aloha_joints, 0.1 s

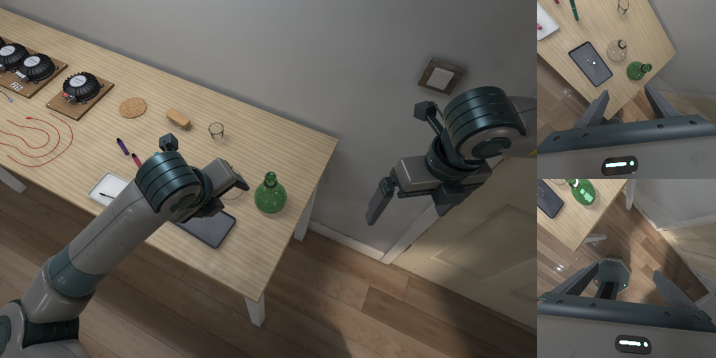R joints 104 36 -83 117 -73 98 -98, 504 -140 344, 0 0 -100, 0 -100 0, 128. L joints 66 43 -46 118 73 -100 88, 616 199 278, 34 -24 -91, 36 -86 36, 83. Torso joints 789. Camera 275 156 922, 50 -7 -86, -14 -99 0
[1.150, 0.747, -0.799, 2.062, 1.270, -1.747, 1.533, 0.65, 1.817, 0.629, -1.451, 2.034, -1.274, 1.715, -1.702, 1.00, 0.789]

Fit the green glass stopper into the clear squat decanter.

[1.310, 0.572, -1.029, 1.844, 1.204, -1.800, 1.618, 0.57, 1.817, 0.630, -1.450, 2.036, -1.273, 1.715, -1.702, 1.00, 0.789]
